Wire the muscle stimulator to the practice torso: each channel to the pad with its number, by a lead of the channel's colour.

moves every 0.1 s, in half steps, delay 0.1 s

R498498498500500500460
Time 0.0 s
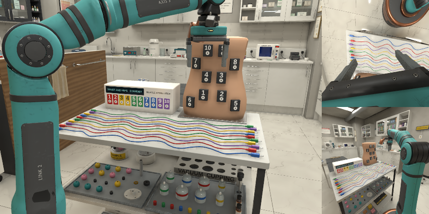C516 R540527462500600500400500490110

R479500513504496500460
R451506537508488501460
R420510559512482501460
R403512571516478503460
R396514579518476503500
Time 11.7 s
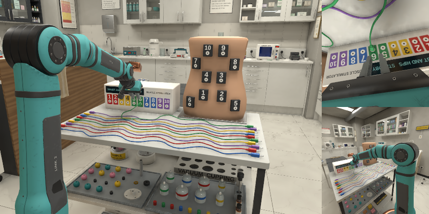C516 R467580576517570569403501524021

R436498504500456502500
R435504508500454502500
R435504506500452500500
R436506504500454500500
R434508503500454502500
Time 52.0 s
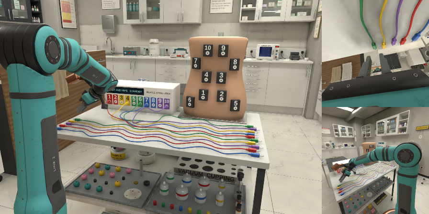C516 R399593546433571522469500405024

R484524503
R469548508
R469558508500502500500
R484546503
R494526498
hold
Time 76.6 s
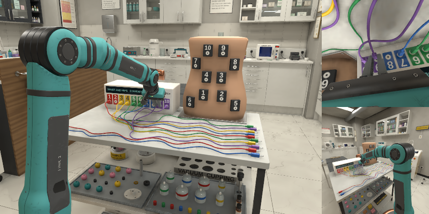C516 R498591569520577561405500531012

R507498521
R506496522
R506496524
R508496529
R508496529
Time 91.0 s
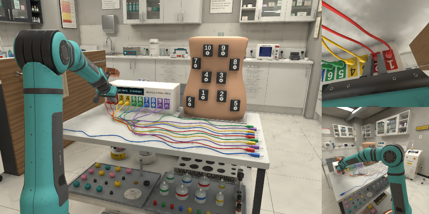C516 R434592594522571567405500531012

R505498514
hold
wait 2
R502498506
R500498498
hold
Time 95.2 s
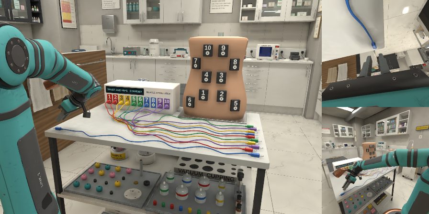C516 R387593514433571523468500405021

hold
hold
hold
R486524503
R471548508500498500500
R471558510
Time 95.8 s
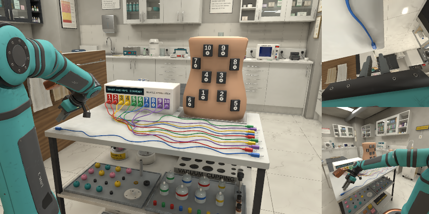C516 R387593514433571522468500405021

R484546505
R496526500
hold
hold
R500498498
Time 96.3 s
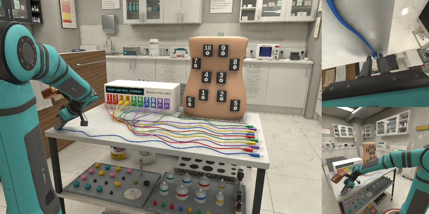C516 R383603515433571522469500405021

R500498498502500500479
hold
R500498498500500500500
hold
R506478498500506500500
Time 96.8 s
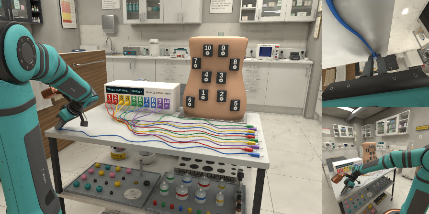C516 R383603515433571522469500405012

R516444499500516500500
R540418501500528500500
R570414505500538500500
R596426509502544500500
R615438512502546498500
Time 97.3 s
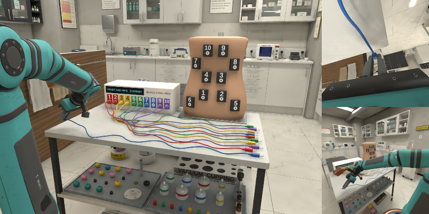C516 R394588516439570536449500414012

R623448515500546498500
R627452515500546498500
R627458519500546498500
R625462523500546498500
R620472530500546498500
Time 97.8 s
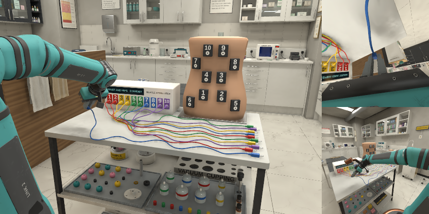C516 R420578520454571554424500435012

R616478536500548498500
R611486544500548498500
R607492547500546498500
R602502555502546498500
R600508561502546498500
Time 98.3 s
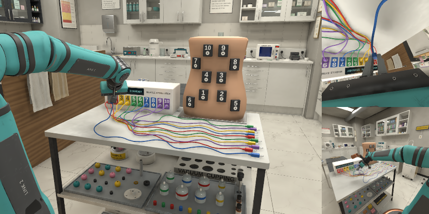C516 R448574530479571567405499470012

R596514567500546498500
R591518572500546498500
R589520572500548498500
R589522572502548498500
R587530572502546498500
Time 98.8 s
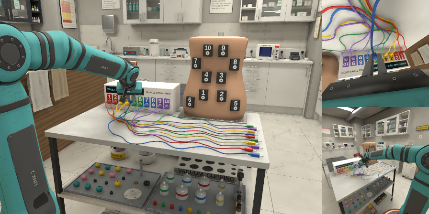C516 R468578545502571570400499503012

R581546572500542498500
R565560571500534498500
R545570567500522498500
R526558558500512498500
R515534547
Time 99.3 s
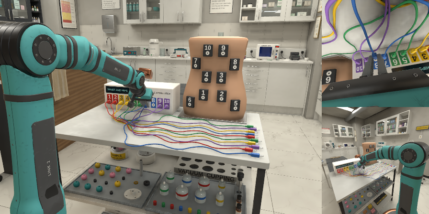C516 R483590561521571567404500530012

R510510533
R505500516
hold
R498496500
hold
hold
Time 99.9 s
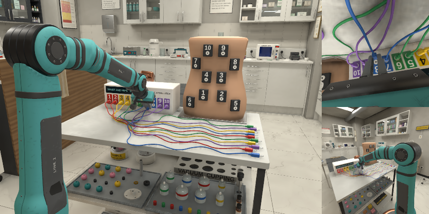C516 R485593567522571567405500531012

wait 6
R506494498502500500500
R514490503
R515490509502500500500
R511494517
R506496522
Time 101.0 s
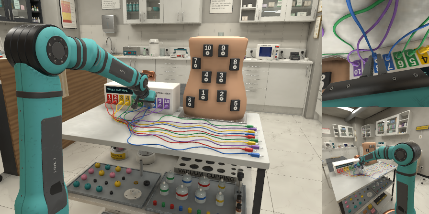C516 R487592568522570568405500531012

R506496524
R506496522
R505498520
R505498520
R504496522
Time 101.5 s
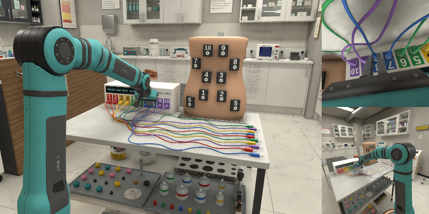C516 R489592573522570568405500531012

R508496527
R506498524
R505498520
hold
hold
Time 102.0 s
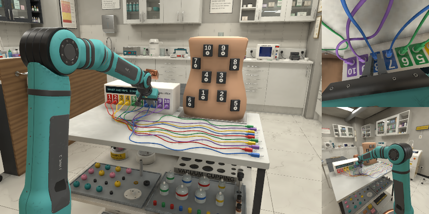C516 R490592577522571566405500531012

R500498504
R498498498
R498498496
R498498496504500500512
R498496498502500500500
hold
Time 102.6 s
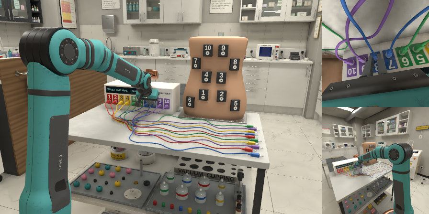C516 R490592577522570568405500531024

hold
R496494494
R493476483
R492454469
R501428450500504500500
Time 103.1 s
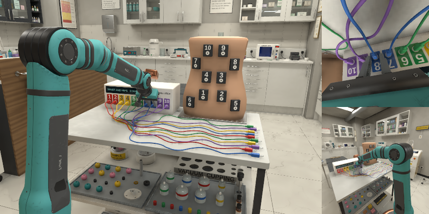C516 R490591576522570568405500531024

R517418431500512500500
R550434417502522498500
R578458411502532498500
R600480411502538498500
R606486411502540498500
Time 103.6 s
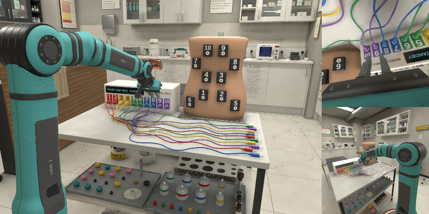C516 R497577561530569566409500542024

R607486409502540498500
R609488409502542496500
R612492414500542496500
R616496420500544496500
R621500428500544496500
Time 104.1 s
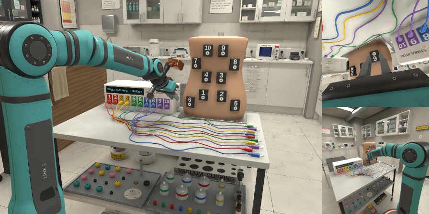C516 R525575539552568552429500570024

R625506436502544496500
R628514447502544496500
R629520457500544496500
R630524469500542496500
R632530477500542496500
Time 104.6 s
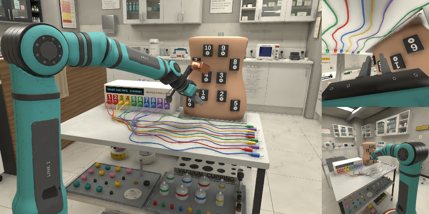C516 R554578526567566533457499590024

R631534485500542496500
R629536491500540496500
R629538495498540496500
R627538495498540494500
R617536494498536494500
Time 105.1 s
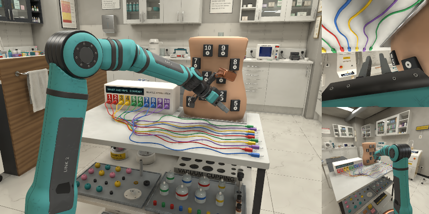C516 R584586523575565510487500599024

R603530495500532496500
R577520495500524498500
R550514497500516498500
R522506498
R508500497500504498500
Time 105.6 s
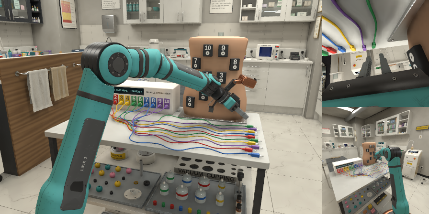C516 R602592522577564495507500600024

hold
hold
hold
R498496500
hold
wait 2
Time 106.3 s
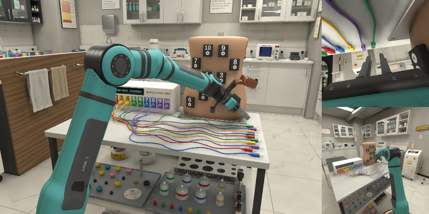C516 R604593522577563493509500600024

R512522497
R526548496
R526558496
R514544495
R502522496
hold
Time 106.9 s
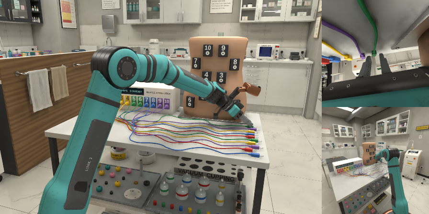C516 R608602522577563493509500600024

hold
hold
R498496498500500500476
hold
hold
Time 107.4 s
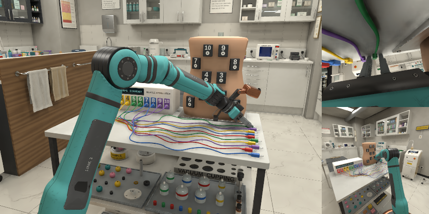C516 R608603522577563493509500600012

hold
R492476499500498498500
R482444499500490498500
R456420493500480500500
R427418483500472500500
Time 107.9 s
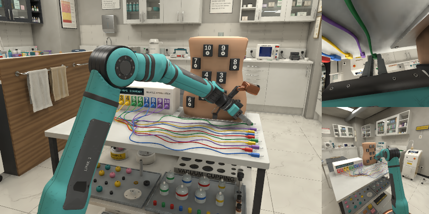C516 R606598522578563496505500600012

R399436475500468500500
R382456470502466500500
R376470471502466502500
R371478479500464502500
R368482495500462502500
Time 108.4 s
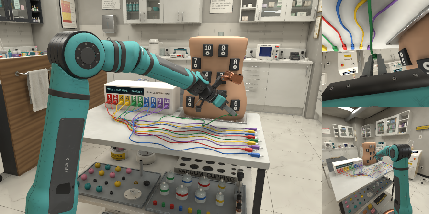C516 R582586517577562516480500598012

R367488513500460502500
R370494531500460502500
R372500549500460502500
R375504562502460502500
R379506572502460502500
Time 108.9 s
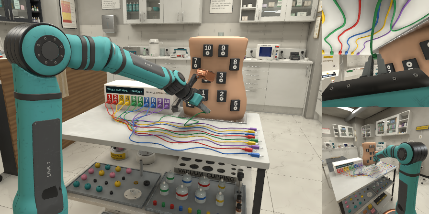C516 R549585524567563540448501585012

R380508576502460500500
R384510580500460500500
R408508580500464502500
R448508583500470502500
R487506573502480502500
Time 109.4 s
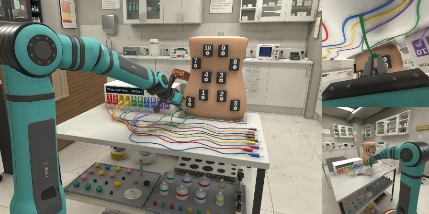C516 R528587540554563556427501569012

R507504551
R510500527502496500500
R505496508
R502496502
hold
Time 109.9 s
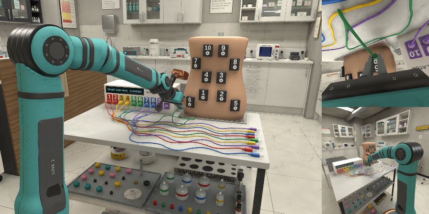C516 R528588549549563560423500563012

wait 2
R508490499
R518484501
R522486506
R519492511502500500500
R517496517
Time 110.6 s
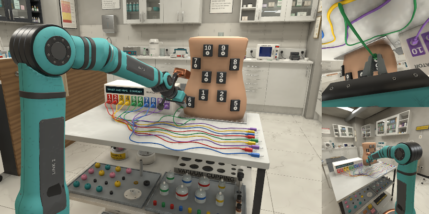C516 R531586550549563560423500563012

R517494519
R515496519
R513498517
R513496517
R515496519
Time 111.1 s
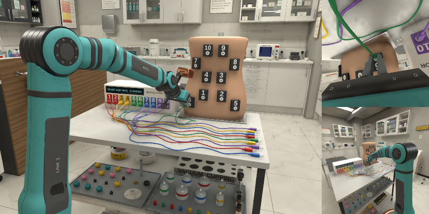C516 R535586555550563560423500564012

R517496521
R515496521
R515498519
hold
hold
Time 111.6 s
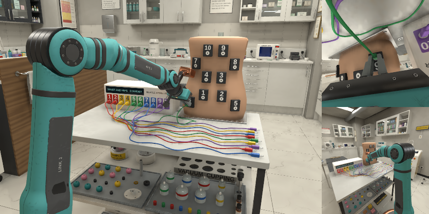C516 R537586557549564559423500564012

R504498506
R498498500
hold
R498498500502500498512
hold
hold
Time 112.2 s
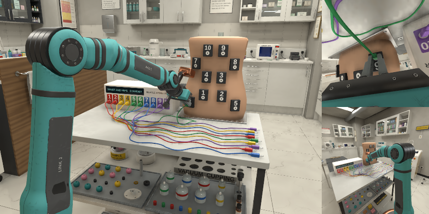C516 R537586557549563560423500564023

hold
R494492494
R485480481
R476464464500500500495
R476448436500508500500
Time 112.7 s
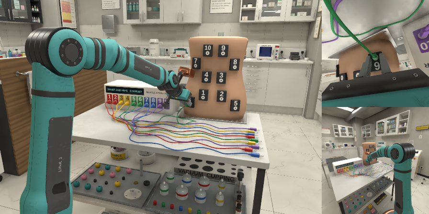C516 R536586557549563560423500564024

R488446417500516500500
R524464411500528500500
R560486418500538500500
R583506426500544500500
R589512426500548498500
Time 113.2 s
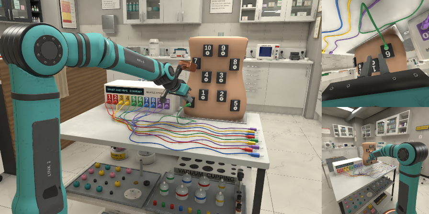C516 R538577540558563552433500574019

R589512424500548498500
R589512424498548498500
R587516424498546500500
R587520424498546500500
R587522424500548500500
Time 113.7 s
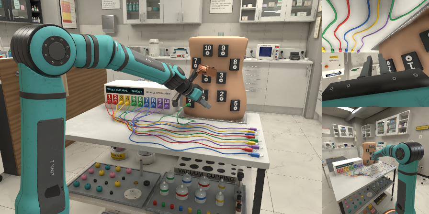C516 R559580523573563528464500593019

R585522424500548498500
R585526424498548498500
R583526424498546500500
R583530426498546500500
R579528427498544500500
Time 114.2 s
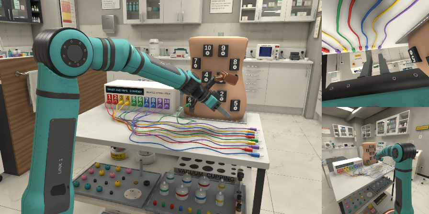C516 R578586506578563500500500600019

R568524439498538498500
R554520450500532500500
R532512466500520500500
R517506479500512500500
hold
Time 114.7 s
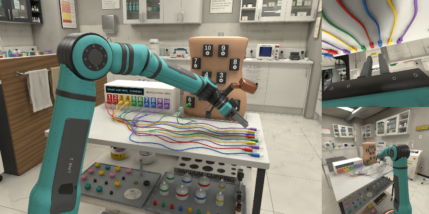C516 R593592492574563478528500596019

hold
hold
R512524495498504500500
R525550490498510500500
R525560490
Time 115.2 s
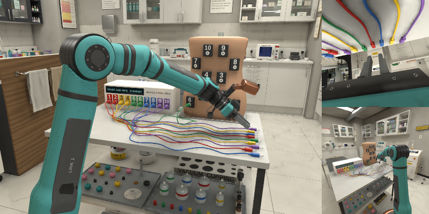C516 R595595491574563476531500595019

R513546493
R500522496500502498500
hold
hold
hold
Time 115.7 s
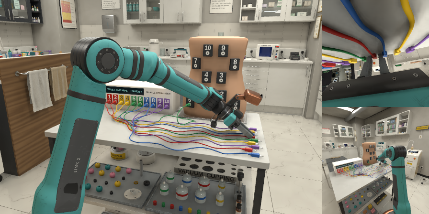C516 R598603491573562473534501594019

R498496498500500500481
hold
hold
hold
R498490498500498500500
R492460503502488500500
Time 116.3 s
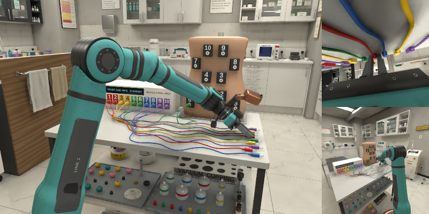C516 R597603491573562473534501594012

R483430511504476500500
R468416522506466498500
R456426531506460498500
R447444540506456498500
R443458544506454500500
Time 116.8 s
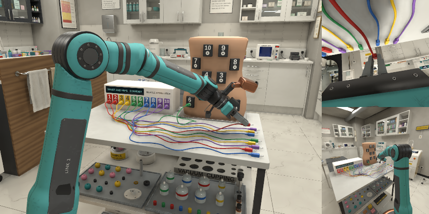C516 R592589495577563491513498599012

R441466546506454500500
R441468548506454500500
R441470548506454500500
R441472546506454502500
R439476544508454503500
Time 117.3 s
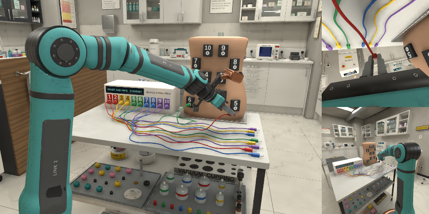C516 R578582507575562522477495597012

R439480544508454505500
R439484542506454504500
R441484542506454504500
R441486542506454504500
R439488542506452504500
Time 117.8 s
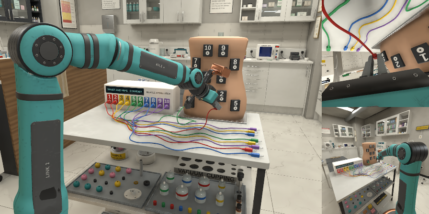C516 R565578517561563549444490582012

R439490540506452504500
R439492540506452504500
R437492540506454504500
R439492542504454506500
R452494551504458506500
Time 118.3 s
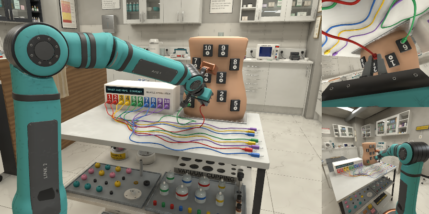C516 R550576527535562570417486554012

R470496560504464506500
R490498561504474504500
R503500550
R506498528502494500500
R503498510500498500500
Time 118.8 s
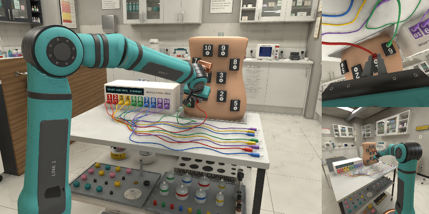C516 R547576539520562576409483538012

hold
R498496498
hold
hold
R508490499502500500500
R518486501
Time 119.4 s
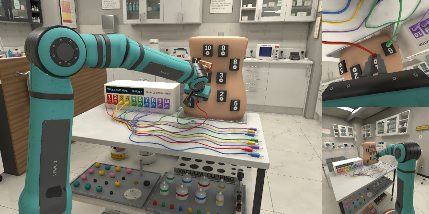C516 R548576540519562576409483537012

R520488507502500498500
R513492515
R509494521
R508496525
R508498523
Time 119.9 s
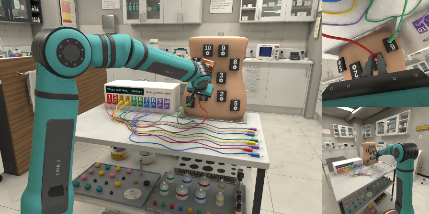C516 R552575543520561577409483537012

R507496521
R507496519
R509496521
R508498525
R508498525
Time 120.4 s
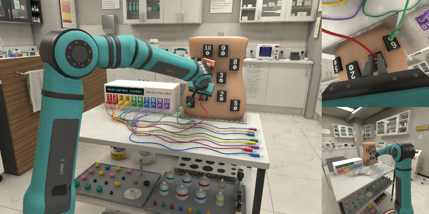C516 R553575547519562576409483537012

R508498523
hold
R505498514504502498500
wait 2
R502498506
R498498500
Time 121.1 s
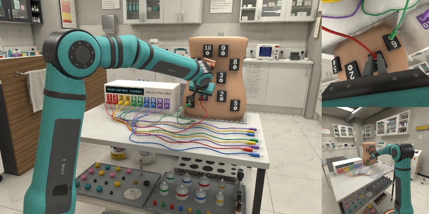C516 R554575548519563576409483537012

R498498498
R498496498502500500512
hold
R498496498
hold
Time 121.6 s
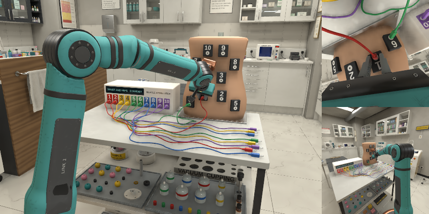C516 R554575549519562576409482537024

R496492494
R494480478
R489466457500502498497
R489448425500506498500
R495444403500512498500
